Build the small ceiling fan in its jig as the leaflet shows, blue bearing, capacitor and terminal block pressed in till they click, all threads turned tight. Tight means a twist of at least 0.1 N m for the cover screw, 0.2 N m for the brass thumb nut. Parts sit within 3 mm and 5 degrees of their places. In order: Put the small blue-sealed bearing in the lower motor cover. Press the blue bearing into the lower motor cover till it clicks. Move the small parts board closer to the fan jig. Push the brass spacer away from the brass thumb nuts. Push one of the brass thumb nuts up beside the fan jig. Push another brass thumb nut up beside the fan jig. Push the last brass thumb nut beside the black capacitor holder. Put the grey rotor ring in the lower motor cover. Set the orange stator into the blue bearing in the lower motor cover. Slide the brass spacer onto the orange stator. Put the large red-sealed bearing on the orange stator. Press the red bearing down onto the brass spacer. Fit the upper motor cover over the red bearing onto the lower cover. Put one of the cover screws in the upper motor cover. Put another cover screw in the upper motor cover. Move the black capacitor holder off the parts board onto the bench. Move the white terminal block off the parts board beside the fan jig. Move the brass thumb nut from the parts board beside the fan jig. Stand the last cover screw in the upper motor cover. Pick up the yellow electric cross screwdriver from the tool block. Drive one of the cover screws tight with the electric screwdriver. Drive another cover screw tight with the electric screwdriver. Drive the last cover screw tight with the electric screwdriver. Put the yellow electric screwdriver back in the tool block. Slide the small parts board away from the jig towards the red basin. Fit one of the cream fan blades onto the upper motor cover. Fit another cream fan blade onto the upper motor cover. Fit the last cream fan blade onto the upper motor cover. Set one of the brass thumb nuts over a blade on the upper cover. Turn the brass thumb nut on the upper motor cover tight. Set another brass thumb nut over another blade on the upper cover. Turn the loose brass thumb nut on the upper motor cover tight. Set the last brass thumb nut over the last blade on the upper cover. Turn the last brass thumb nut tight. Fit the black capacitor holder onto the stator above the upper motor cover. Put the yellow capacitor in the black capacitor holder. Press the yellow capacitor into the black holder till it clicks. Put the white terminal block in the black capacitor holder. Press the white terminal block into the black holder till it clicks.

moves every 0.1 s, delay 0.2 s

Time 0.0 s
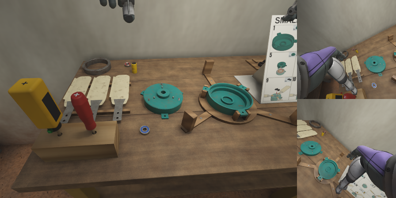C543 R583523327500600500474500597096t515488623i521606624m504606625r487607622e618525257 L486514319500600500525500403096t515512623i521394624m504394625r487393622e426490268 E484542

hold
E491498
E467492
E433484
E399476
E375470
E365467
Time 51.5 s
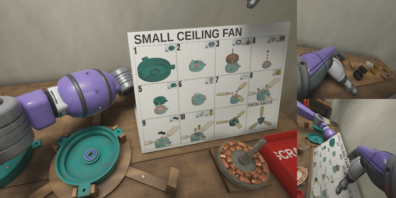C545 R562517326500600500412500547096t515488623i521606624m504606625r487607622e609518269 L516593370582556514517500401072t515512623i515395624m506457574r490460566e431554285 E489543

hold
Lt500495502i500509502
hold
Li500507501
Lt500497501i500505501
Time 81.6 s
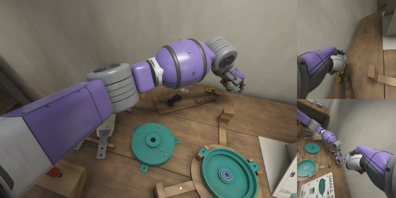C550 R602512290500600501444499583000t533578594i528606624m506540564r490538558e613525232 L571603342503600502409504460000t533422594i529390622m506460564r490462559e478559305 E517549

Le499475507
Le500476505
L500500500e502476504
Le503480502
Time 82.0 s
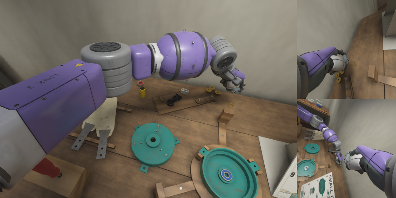C550 R602512290500600501444499583000t533578594i528606624m506540564r490538558e613524232 L571603342503600501409504459000t533422594i529390622m506460564r490462559e477548309 E517549

hold
hold
hold
hold
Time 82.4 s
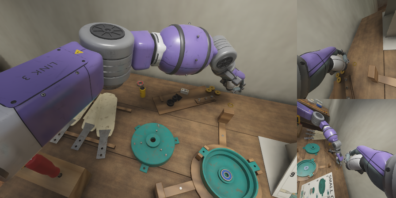C550 R602512290500600501444499583000t533578594i528606624m506540564r490538558e613524232 L571603342503600501409504459000t533422594i529390622m506460564r490462559e477541310 E517549

L498504504501497499500
L495508507501494499500
L492513512501490498500
L491517516502486498500
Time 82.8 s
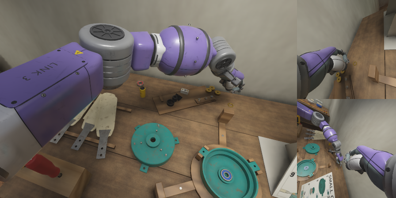C550 R602512290500600501444499583000t533578594i528606624m506540564r490538558e613525232 L571604343504600502410505457000t533422594i529390622m506460564r490462559e477541310 E517549

L489521518502484498500
L489522518502484497500
L490522516502486498500e501510498
L493521512502490498500e503510497
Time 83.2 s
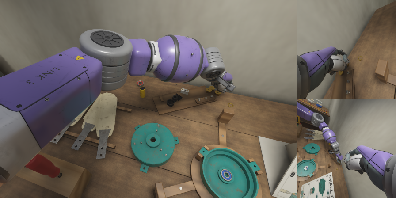C550 R602512290500600501444499583000t533578594i528606624m506540564r490538558e613525232 L567612349506600505420508441000t533422594i529390622m506460564r490462559e476544310 E517549

L497518506501495499500
L499515502
L500511501
L500507500
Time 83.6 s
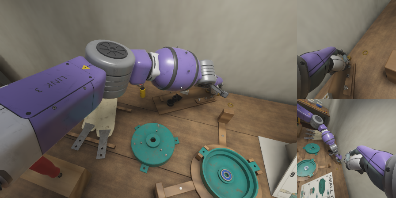C550 R602512290500600501444499583000t533578594i528606624m506540564r490538558e613525232 L564620354508599507428511431000t533422594i529390622m506460564r490462559e476549309 E517549

L501503497500502500500
L502501493499504501500
L502500489499506502500
L503499486499509502500
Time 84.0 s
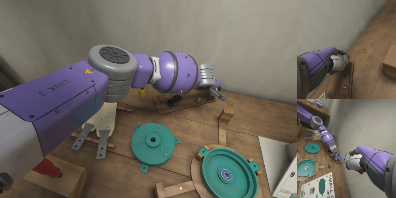C550 R602512290500600501444499583000t533578594i528606624m506540564r490538558e613525232 L565622353508599507427511432000t533422594i529390621m506460564r490462559e477551308 E517549

L501499485499512502500
L497499486499514501500
L493500486499516501500
L490500487499515500500e485496506
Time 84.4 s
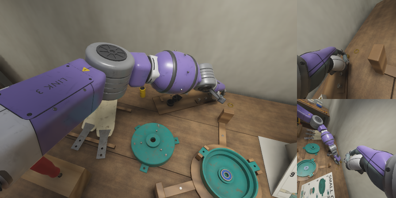C550 R602512290500600501444499583000t533578594i528606624m506540564r490538558e613525232 L565622347506600505418508443000t533422594i529389621m506460564r490462559e476550309 E517549

L484500487499512500500e479494508
L477501487500508500500i501502500e474494509
L472501487500506500500
L471500487499504501500i500503500
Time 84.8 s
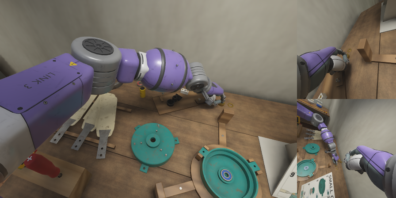C550 R602512290499600501444499583000t533578594i528606624m506540564r490538558e613524232 L560622342507600503409508460000t533422594i529389621m506460564r490462559e469548312 E517549

L472501487499502501500
L472501487i499502501
L472501487i499503501
L472500486499498500500
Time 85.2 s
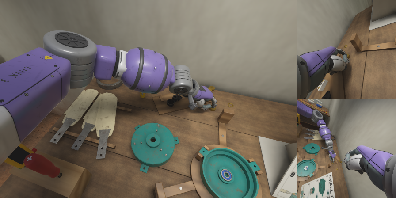C550 R602512290499600501444499583000t533578594i528606624m506540564r490538558e613525232 L548622337507600503407507464000t533422594i529390621m506460564r490462559e456547315 E517549

L472501486499496500500
L473501486500495500500i500500501
L473501485500495501500
L474501484500494501500
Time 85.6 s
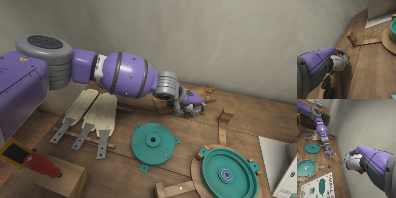C550 R602512290499600501444499583000t533578594i528606624m506540564r490538558e613525232 L536622331507600503408508461000t533422594i528392621m506460564r490462559e443548315 E517549

L478501481499492501500
L482501478499490500500i500502501e483510493
L488501478500489500500
L492501481500489501500
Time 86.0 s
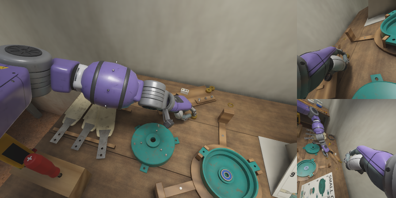C550 R602512290499600501444499583000t533578594i528606624m506540564r490538558e613525232 L526622324507600504413507452000t533422594i529389621m506460564r490462559e431552312 E517549

L496500487500492501500
L498497492
L499492497i500502500
L500486499
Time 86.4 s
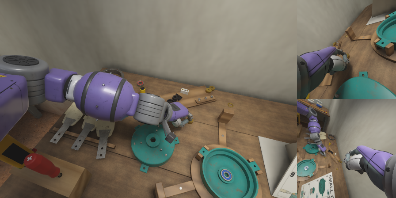C550 R602512290500600501444499583000t533578594i528606624m506540564r490538558e613525232 L523622318506600505420508441000t533422594i529390622m506460564r490462559e428556310 E517549

L500483500i500499499
L500483500
L500489500
Li500499500
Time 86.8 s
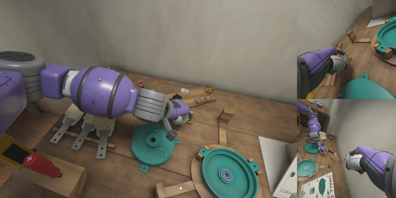C550 R602512290500600501444499583000t533578594i528606624m506540564r490538558e613525232 L523616317506600505420507441000t533422594i529391621m506460564r490462559e427554311 E517549

L500499500500499500500
hold
hold
L506500506e507496503
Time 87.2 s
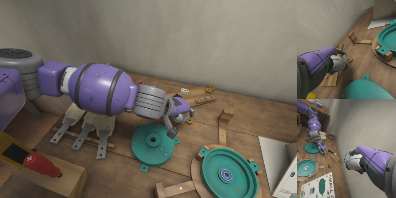C550 R602512290500600501444499583000t533578594i528606624m506540564r490538558e613525232 L523614317506600505420507440000t533422594i529390621m506460564r490462559e427553311 E517549

L513500514500498500500
L521499523500496499500
L526498529500495499500
L532497535501495499500e533497507
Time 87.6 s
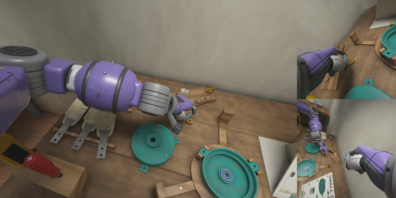C550 R602512290500600501444499583000t533578594i528606624m506540564r490538558e613525232 L526614321506600505421507439000t533422594i529390621m506460564r490462559e430552312 E517549

L535496539501494499500e538496506
L537497540501494499500e541498503
L537497541502494499500e542501500
L535500540502494499500e543501498
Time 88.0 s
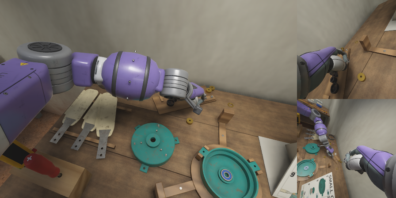C550 R602512290500600500444499583000t533578594i528606624m506540564r490538558e613525232 L540613335506600506427508432000t533422594i529390621m506460564r490462559e443551314 E517549

L533503539501494499500e544502495
L529506535501494499500e543503492
R500500500 L526510531501495499500e543505489
L518516522
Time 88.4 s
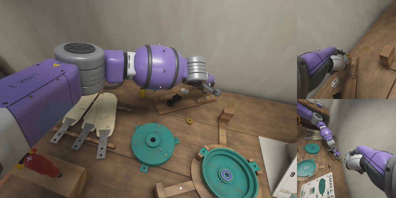C550 R602512290500600500444499583000t533578594i528606624m506540564r490538558e613525232 L555613351507600507433510427000t533422594i529390621m506460564r490462559e461551313 E517549

L509519513501498500500
L503517506
L501511502
L500508500
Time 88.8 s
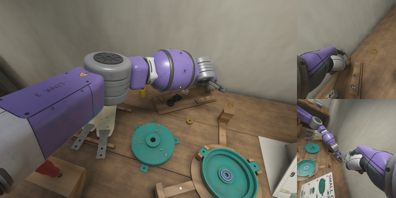C550 R602512290500600501444499583000t533578594i528606624m506540564r490538558e613525232 L561620359506600508436510424000t533422594i529390621m506460564r490462559e475554308 E517549

L500506499500501500500
L503502496499504500500
L506500492499506501500
L507499489499507502500
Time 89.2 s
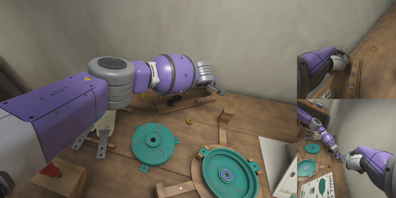C550 R602512290500600501444499583000t533578594i528606624m506540564r490538558e613525232 L562622359507599508435510425000t533422594i528389621m506460564r490462559e477556307 E517549

L508499485499509502500
L507500480499511501500i501502501
L505500476499513500500
L500500477499515500500
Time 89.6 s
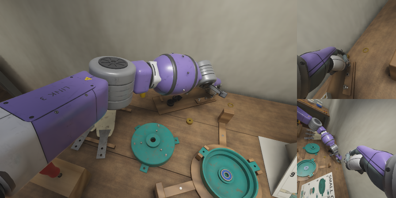C550 R602512290500600501444499583000t533578594i528606624m506540564r490538558e613525232 L564622354505600506427508432000t533422594i528389621m506460564r490462559e477556307 E517549

L496501481499517501500
L491501485499517501500e484497506
L488501487500515500500e481496507
L480501487500510500500i500502500
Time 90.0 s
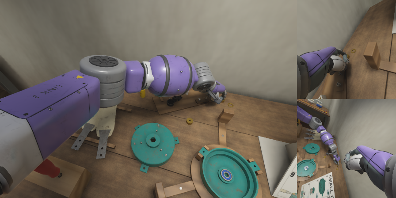C550 R602512290500600501444499583000t533578594i528606624m506540564r490538558e613525232 L564622345506600504414507450000t533422594i529389621m506460564r490462559e472556309 E517549

L475501487499506500500
L472500488499504501500
L472501488499504501500
L473501487i499502501
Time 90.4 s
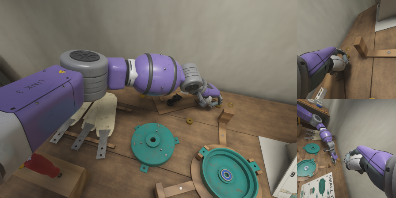C550 R602512290499600501444499583000t533578594i528606624m506540564r490538558e613524232 L555622340507600503408508462000t533422594i529390621m506460564r490462559e462555312 E517549

L472501487500500500500
L472501486500497500500
L473501486499495500500
L475500486499494501500
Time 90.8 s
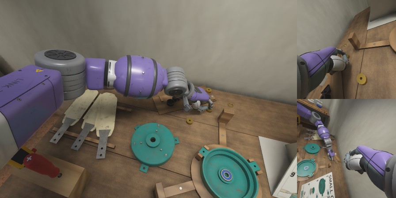C550 R602512290499600501444499583000t533578594i528606624m506540564r490538558e613524232 L544622335507600504407508464000t533422594i529390621m506460564r490462559e449555313 E517549

L477500488500494501500
L484499492500495501500i500502501
L491497495
L497492498e497491502
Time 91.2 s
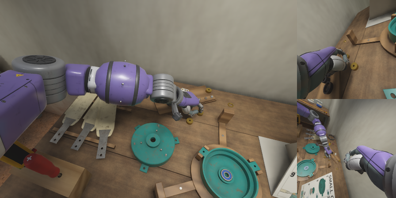C550 R602512290499600501444499583000t533578594i528606624m506540564r490538558e613524232 L534622330507600504410508456000t533422594i528390621m506460564r490462559e437557312 E517549

L499486500
L500482500i500499500
L500483499i500498499
L500490500
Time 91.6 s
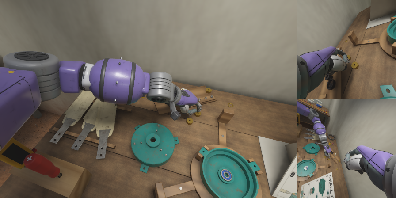C550 R602512290500600501444499583000t533578594i528606624m506540564r490538558e613525232 L532618329506600504411507455000t533422594i528392622m506460564r490462559e434555312 E517549

L501496500
hold
hold
L504499505500497499500
L510498510500493499500
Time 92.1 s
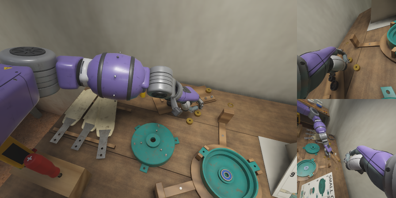C550 R602512290500600501444499583000t533578594i528606624m506540564r490538558e613525232 L532614329506600504411507455000t533422594i528390621m506460564r490462559e434553313 E517549

L517497516501489499500
L522496522501486499500
L527495528501483499500
L530495531501482499500e539502501
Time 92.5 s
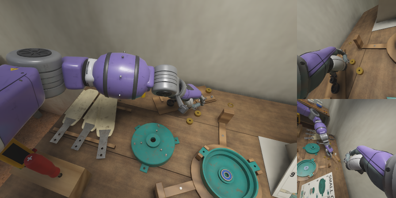C550 R602512290500600501444499583000t533578594i528606624m506540564r490538558e613525232 L536613332507600504415508448000t533422594i528390621m506460564r490462559e438554313 E517549

L530499533502485499500e541501499
L527504534502488499500e540502497
L521510530501492499500e534504495
L514514522501495499500
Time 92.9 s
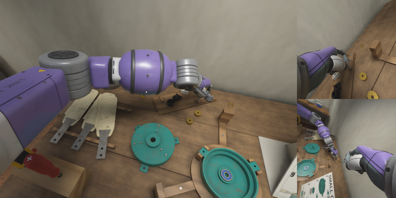C550 R602512290500600501444499583000t533578594i528606624m506540564r490538558e613525232 L548612345507600507430510429000t533422594i528390621m506460564r490462559e454555313 E517549

L507515513501498500500
L502515505
L500512502
L500507500
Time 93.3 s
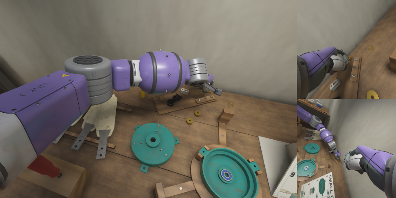C550 R602512290500600501444499583000t533578594i528606624m506540564r490538558e613524232 L555617354507599508436510424000t533422594i528390621m506460564r490462559e465557310 E517549

L496503499500500500500
L491501497499500500500
L486500496498500501500
L484500496
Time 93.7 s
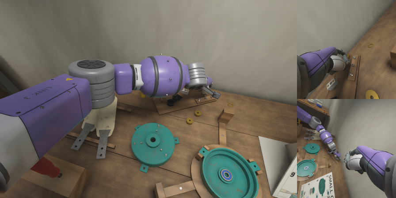C550 R602512290500600501444499583000t533578594i528606624m506540564r490538558e613524232 L554620354507599508436510424000t533422594i528390621m506460564r490462559e465559310 E517549

L484500495499500501500i500501501
L482500495499500501500
L478499494499500501500
L474499492e472496503
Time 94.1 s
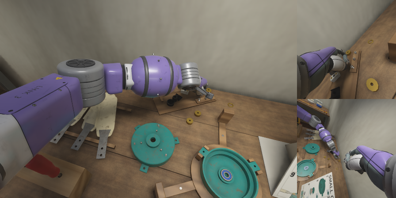C550 R602512290500600501444499583000t533578594i528606624m506540564r490538558e613525232 L548620353506600507436509424000t533422594i528390621m506460564r490462559e459559311 E517549

L471500490
L472500488
L476501483
L480500480
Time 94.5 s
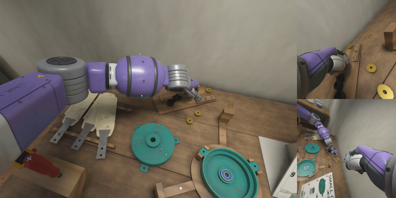C550 R602512290499600501444499583000t533578594i528606624m506540564r490538558e613524232 L538620350505600506436508424000t533422594i528390622m506460564r490462559e447558312 E517549

L483500477
L486500477
L491499483
L495497490
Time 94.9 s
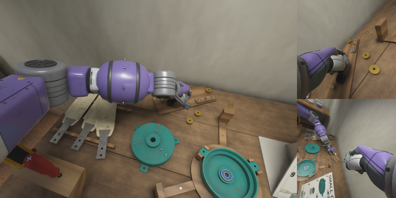C550 R602512290499600501444499583000t533578594i528606624m506540564r490538558e613524232 L529620342505600506436508424000t533422594i528390622m506460564r490462559e437559311 E517549

L498492496e498492502
L499486499
L500482501
L500484500
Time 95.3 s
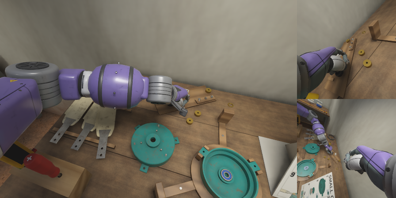C550 R602512290500600501444499583000t533578594i528606624m506540564r490538558e613525232 L526618337505600506436508424000t533422594i528390622m506460564r490462559e433559310 E517549

L500489500
hold
hold
hold
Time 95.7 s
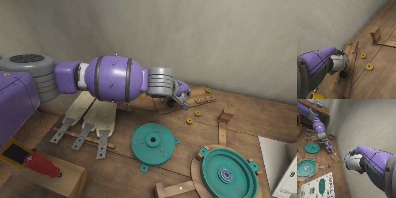C550 R602512290500600501444499583000t533578594i528606624m506540564r490538558e613525232 L526612337505600506436507424000t533422594i528390622m506460564r490462559e433556311 E517549

L508500503
L517499506500501500500
L528498510501502499500
L536498513502503499500
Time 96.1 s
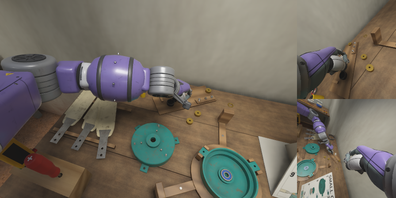C550 R602512290500600501444499583000t533578594i528606624m506540564r490538558e613525232 L528612338505600506436507424000t533422594i528390622m506460564r490462559e434556312 E517549

L542499517502502499500e540498504
L544500521502502499500e545497502
L537504526501500499500e541499498
L528508528501497499500e536503495
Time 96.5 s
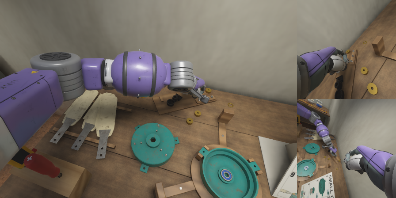C550 R602512290500600500444499583000t533578594i528606624m506540564r490538558e613524232 L543612344506600507433509426000t533422594i528390622m506460564r490462559e447556313 E517549

L517514523e526506494
L509517515501498499500e517508495
L503515507
L501512503
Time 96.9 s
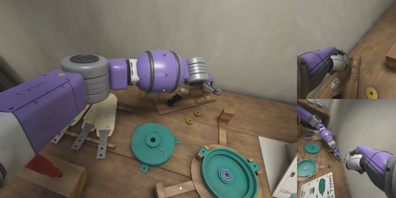C550 R602512290500600500444499583000t533578594i528606624m506540564r490538558e613525232 L554616353506599508435510425000t533422594i528390622m506460564r490462559e462556311 E517549

L500508501
L499506500
L499504500
Li500499499
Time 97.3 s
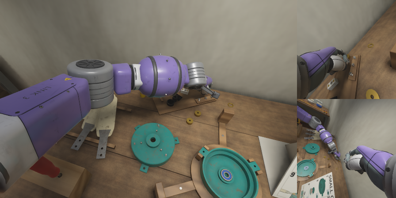C550 R602512290500600501444499583000t533578594i528606624m506540564r490538558e613524232 L555620354507599508435511424000t533422594i528390622m506460564r490462559e465559310 E517549

hold
L500501500i500501500
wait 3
L495501499499499501500
L490500497i500502501
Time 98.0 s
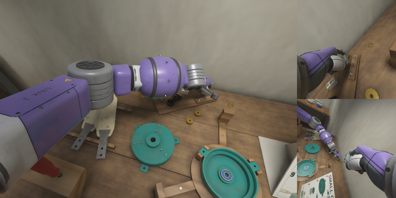C550 R602512290500600501444499583000t533578594i528606624m506540564r490538558e613525232 L554621354507599509436511424000t533422594i529389621m506460564r490462559e465559310 E517549

L486500496499500501500
L486500496
L485500496i499503501
L485501496
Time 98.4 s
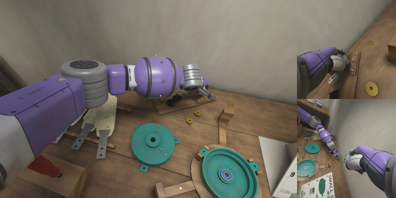C550 R602512290500600501444499583000t533578594i528606624m506540564r490538558e613525232 L550620353506599508436510424000t533422594i529389621m506460564r490462559e461559310 E517549

L481501495499500501500i499503501
L478501494i499503501e477497502
L475501492i499504502e475497502
L476501491
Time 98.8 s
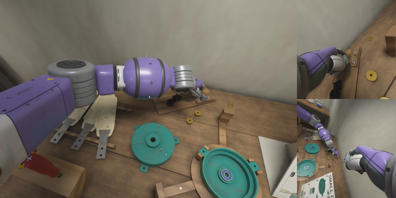C550 R602512290499600501444499583000t533578594i528606624m506540564r490538558e613525232 L543620351506600508436510424000t533422594i529389621m506460564r490462559e454560311 E517549

L478501489i499504502
L479501486
L482501482i499504501
L484502479
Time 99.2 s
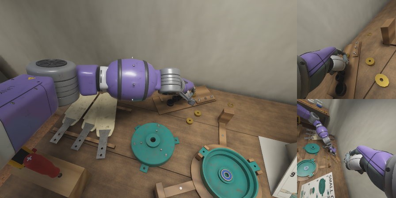C550 R602512290499600501444499583000t533578594i528606624m506540564r490538558e613524232 L534620347506600508436510424000t533422594i529389621m506460564r490462559e443559312 E517549

L487502479
L490501481i500504501
L494499487e493498499
L497496493e497495501
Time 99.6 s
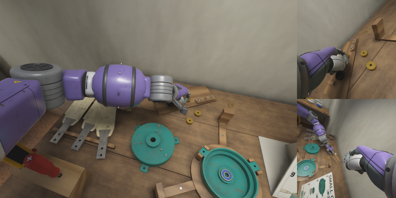C550 R602512290499600501444499583000t533578594i528606624m506540564r490538558e613524232 L527620340506600508436510424000t533422594i528390621m506460564r490462559e435561310 E517549

L499490497e499492503
L500484499499500501500i500499500
L501481501499500501500i500497499
L501483500
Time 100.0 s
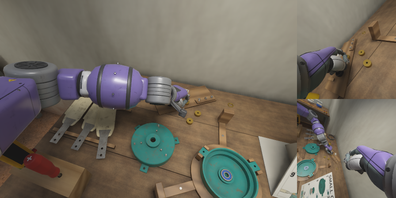C550 R602512290500600501444499583000t533578594i528606624m506540564r490538558e613524232 L526618337505600507436509424000t533422594i528394622m506460564r490462559e432559310 E517549

L500490500499500500500
hold
hold
hold
